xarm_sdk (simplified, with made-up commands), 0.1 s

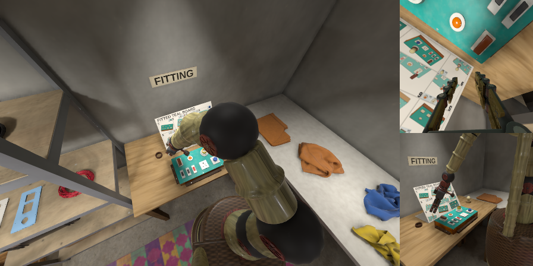R 505 339 131, 38 27 -88, -83 52 -20, 48. Base. Camera 46 187 914, 59 -5 -80, -8 -100 0
arm.set_servo_cartesian([505.4, 339.2, 130.8, -167.5, 25.2, -116.9])
arm.set_gripper_position(307)
base.move(0.0, 0.0, 0.0)

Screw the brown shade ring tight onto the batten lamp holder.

arm.set_servo_cartesian([504.9, 377.7, 122.9, -162.1, 28.2, -107.5])
